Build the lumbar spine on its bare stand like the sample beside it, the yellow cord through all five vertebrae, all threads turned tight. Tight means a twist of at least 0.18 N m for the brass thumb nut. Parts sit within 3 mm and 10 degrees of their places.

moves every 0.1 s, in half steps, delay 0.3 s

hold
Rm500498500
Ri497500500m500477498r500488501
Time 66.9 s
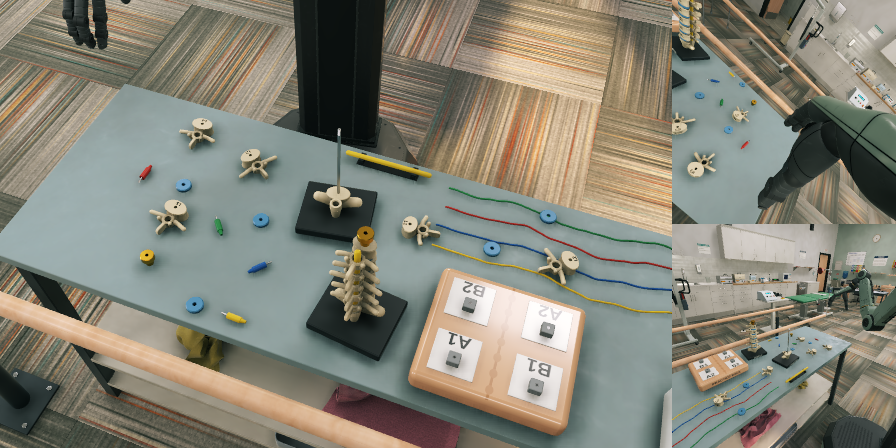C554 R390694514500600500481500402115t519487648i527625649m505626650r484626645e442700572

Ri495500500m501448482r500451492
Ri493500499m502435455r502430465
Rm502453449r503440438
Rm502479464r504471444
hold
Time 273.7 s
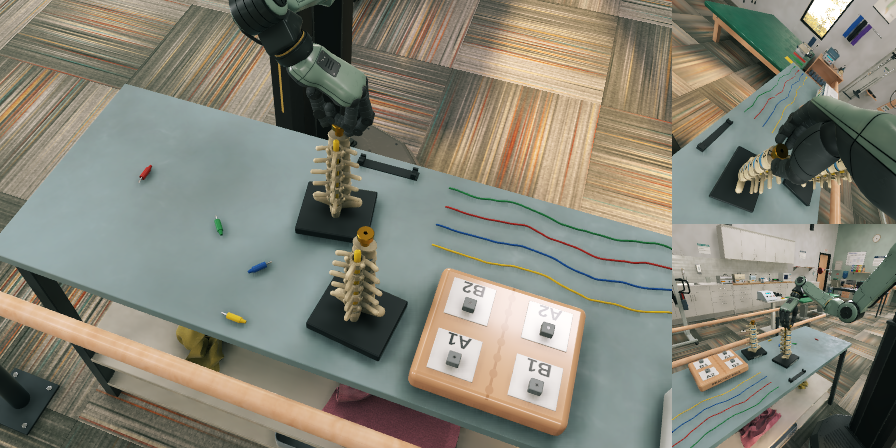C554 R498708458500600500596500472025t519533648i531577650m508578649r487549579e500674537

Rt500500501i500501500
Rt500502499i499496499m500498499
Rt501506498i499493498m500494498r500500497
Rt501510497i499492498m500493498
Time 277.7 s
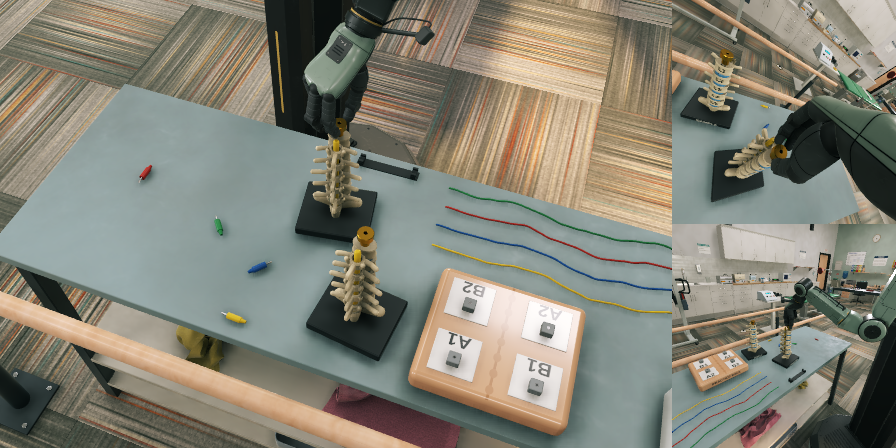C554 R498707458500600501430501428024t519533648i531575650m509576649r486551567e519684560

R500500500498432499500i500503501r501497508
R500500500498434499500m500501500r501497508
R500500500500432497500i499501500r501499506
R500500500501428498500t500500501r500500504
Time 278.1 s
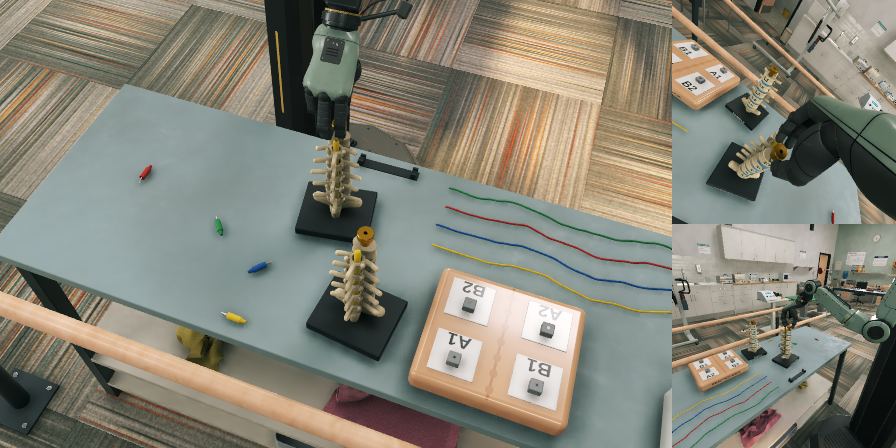C554 R498708458499600501476501403030t519530648i531580649m509580649r486550571e517685565

R498500499500426500500r500500503
R498498499500424497500
R500500500501420498500r500500501
R500500500501416498500
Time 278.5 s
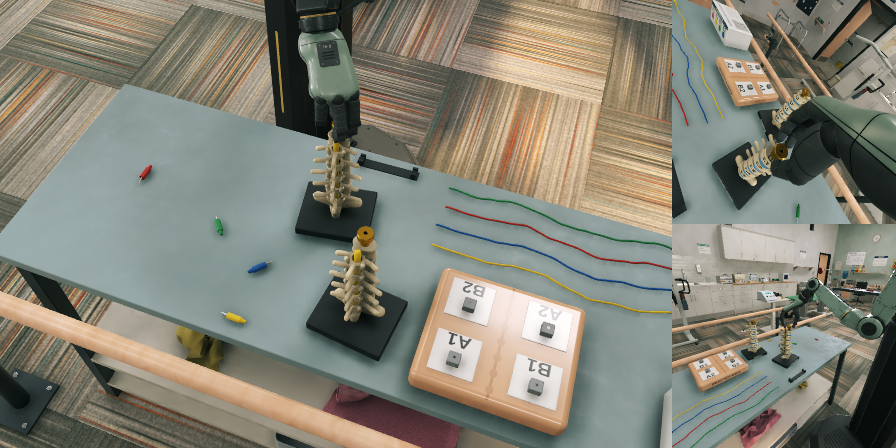C554 R498708458499600501529501404031t519531649i530581650m509581649r487548578e512684561

R500500500501412498500
R498500499501426498500
R500502500501448498500
R502502501503472500500
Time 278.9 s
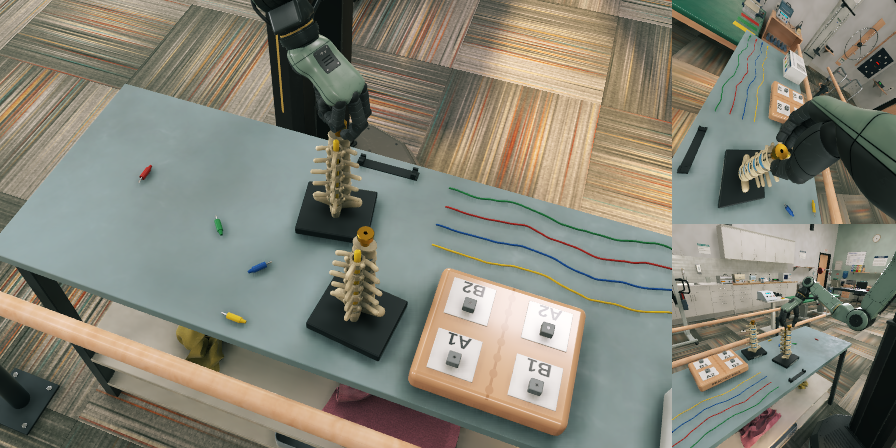C554 R498708458499600500579500439031t519531649i530581650m509581649r487548580e505679549

hold
hold
R499500502500500500500
hold
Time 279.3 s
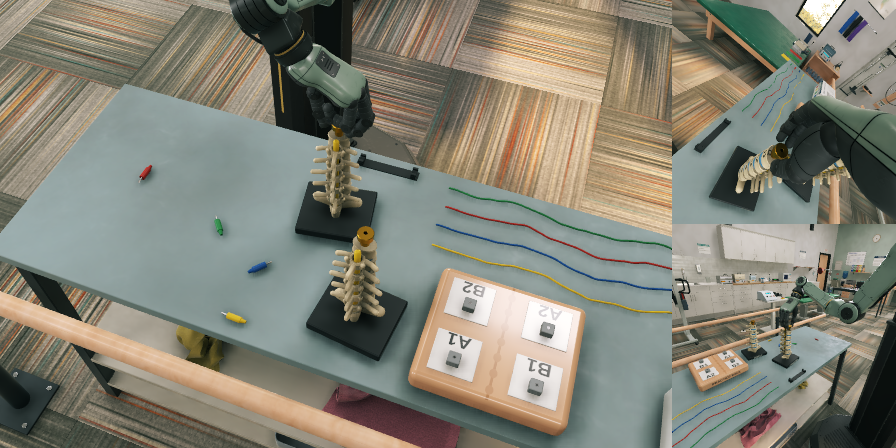C554 R498708458500600500595500469031t519531649i530581650m509581649r487548580e500674538

R500500500t500502499i500501500
Rt500506499i500497500m500497500
Rt500506500m500496501
Rt500504500i500496500m500496500
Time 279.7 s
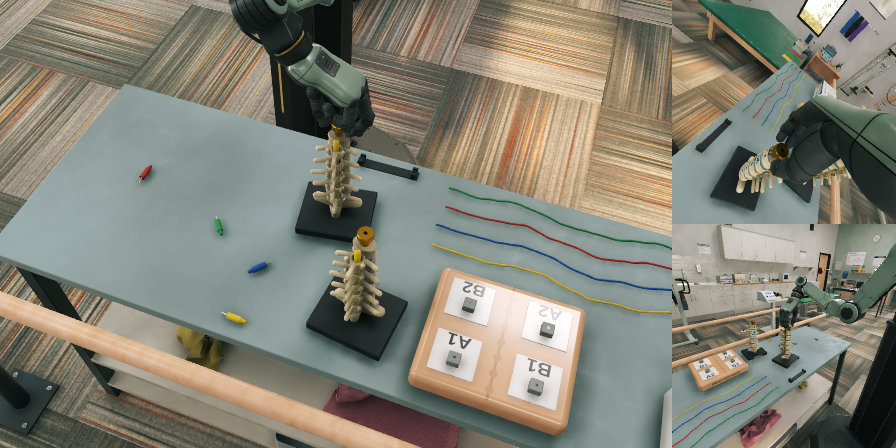C554 R498708458500600500595500469031t519531649i530581650m509581649r487548580e500674538

Rt500498500i500496500m500495500
Ri500496500m500495500
Ri500496500m500498500
Rt501502500i500501500
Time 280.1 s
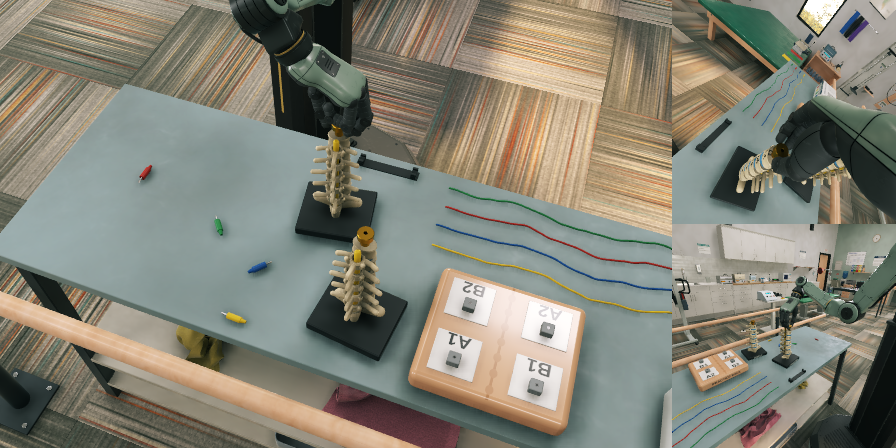C554 R498708458500600500595500469023t519535649i530578650m509577650r487548580e500674538

Rt501507499i500499499m499498498r500500498
Rt501510498i500498499m499497498r500500496
Rt501505499i500499500m500498499
R500500500500512500500r500500496
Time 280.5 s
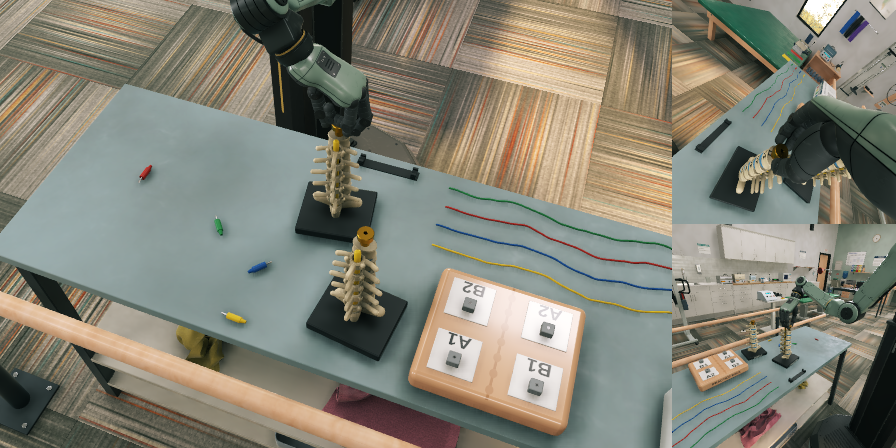C554 R498708458500600500595500469022t519534648i531576650m509575650r487548580e500674538

R500500500500528500500t501505499i499497499m500497499r500500497
R502502501500550500500r500500497
R502502501500572500500t500506499r500501497
R502502501499582502500t500508498i500496499m500496499r500501497
